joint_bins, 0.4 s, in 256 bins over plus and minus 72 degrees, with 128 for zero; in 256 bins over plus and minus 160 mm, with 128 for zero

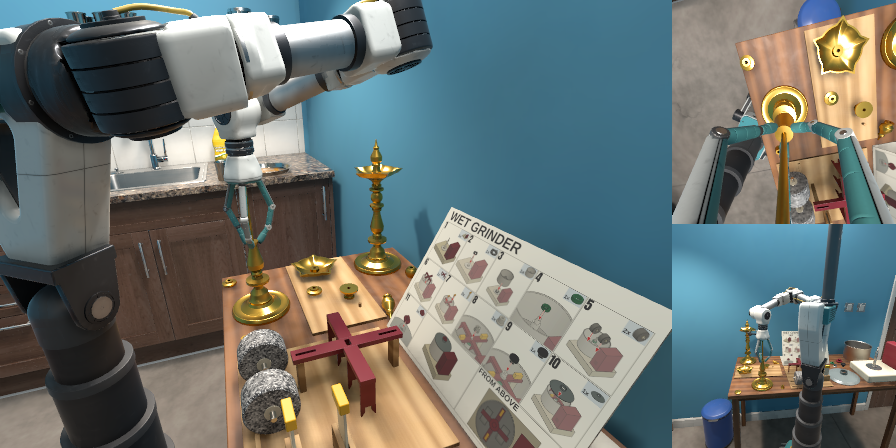R joints 104 40 -113 121 -90 72 -6, 366 -88 187, 0 1 -100, -8 -100 -1, 22, tips 0 -17 199, 15 9 199, -16 10 199. Torso joints 402. Base. Camera -297 -559 509, 87 34 -35, 34 -94 -5

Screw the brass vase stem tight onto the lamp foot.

129 128 128 128 129 128 208 11 128 129 128 126 127 127 130 126 127 127 128 128 128
